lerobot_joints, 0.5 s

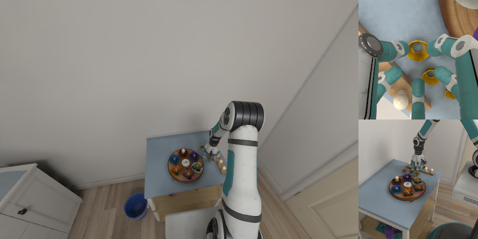R joints 15 38 110 0 31 -23, 537 -131 59, 0 0 -100, 99 13 0, 45, tips 0 -30 146, 29 -9 147, 18 25 146, -18 25 147, -29 -9 146. Torso joints 676. Base. Camera 27 175 873, 77 -10 -63, -13 -99 0
{"j1.pos": 15.4, "j2.pos": 38.3, "j3.pos": 110.2, "j4.pos": 0.2, "j5.pos": 31.4, "j6.pos": -23.3, "grip.pos": 28, "thumb_x.pos": 0.0, "thumb_y.pos": -30.4, "thumb_z.pos": 146.4, "index_x.pos": 28.7, "index_y.pos": -9.4, "index_z.pos": 146.6, "middle_x.pos": 17.7, "middle_y.pos": 24.8, "middle_z.pos": 146.4, "ring_x.pos": -17.8, "ring_y.pos": 24.7, "ring_z.pos": 146.6, "little_x.pos": -28.6, "little_y.pos": -9.2, "little_z.pos": 146.5, "t1.pos": 675.9, "forward.pos": 0.0, "left.pos": 0.0, "turn_left.pos": 0.0}

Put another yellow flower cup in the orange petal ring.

{"j1.pos": 15.3, "j2.pos": 42.6, "j3.pos": 109.2, "j4.pos": 0.1, "j5.pos": 28.2, "j6.pos": -25.0, "grip.pos": 28, "thumb_x.pos": 0.0, "thumb_y.pos": -30.3, "thumb_z.pos": 146.4, "index_x.pos": 28.0, "index_y.pos": -9.3, "index_z.pos": 146.4, "middle_x.pos": 17.3, "middle_y.pos": 24.2, "middle_z.pos": 146.3, "ring_x.pos": -17.2, "ring_y.pos": 24.1, "ring_z.pos": 146.3, "little_x.pos": -27.8, "little_y.pos": -9.1, "little_z.pos": 146.2, "t1.pos": 675.9, "forward.pos": 0.0, "left.pos": 0.0, "turn_left.pos": 0.0}
